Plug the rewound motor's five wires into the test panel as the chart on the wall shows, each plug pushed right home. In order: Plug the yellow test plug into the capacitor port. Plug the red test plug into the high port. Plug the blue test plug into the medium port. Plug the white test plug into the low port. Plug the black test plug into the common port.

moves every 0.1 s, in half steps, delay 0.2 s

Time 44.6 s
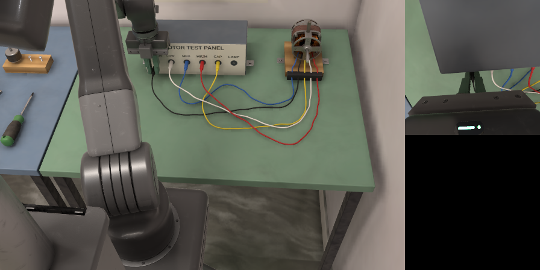C551 R453714481500600500600500491009e445581427

R503500514
R503500514
R503498517
R503498517
R504498519
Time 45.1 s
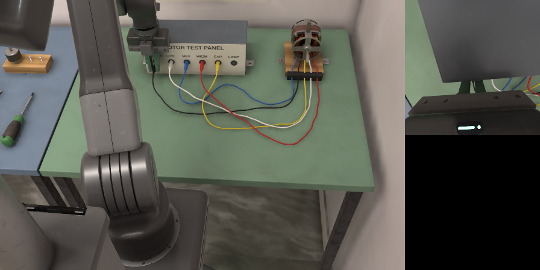C551 R453714485500600499600500490009e445583429

R504498519
R504498519
R504498519
R503498507
R502498501
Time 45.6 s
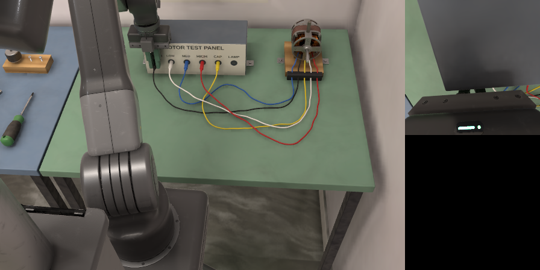C551 R453714487500600498600500490009e445584430

hold
R503498499
hold
hold
R501498498500500500500
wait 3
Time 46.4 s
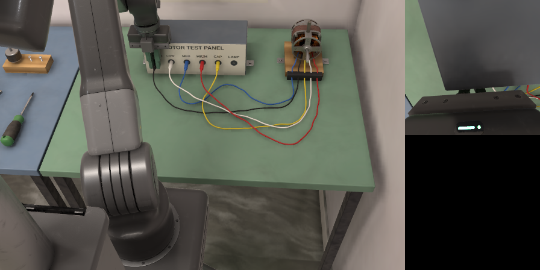C551 R453714487500600499600500490009e445584430

R501498498500500500519
hold
hold
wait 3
R501492496
R501472491503500499500
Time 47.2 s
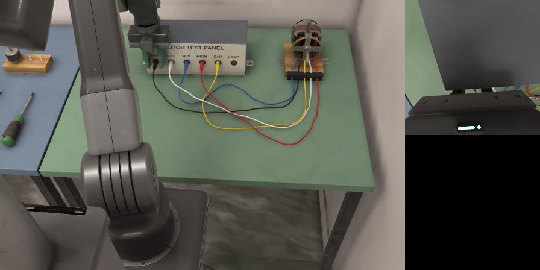C551 R453714487500600499600500490028e445584430

R499448480
R496426461
R495416441
R493418422
R491424411
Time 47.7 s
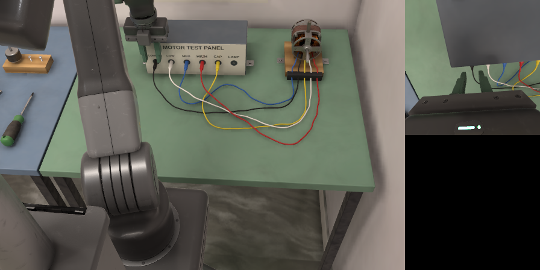C551 R453700480500600500600500490028e446572417

R490430413
R493440425
R495458443
R498474464
R499488484
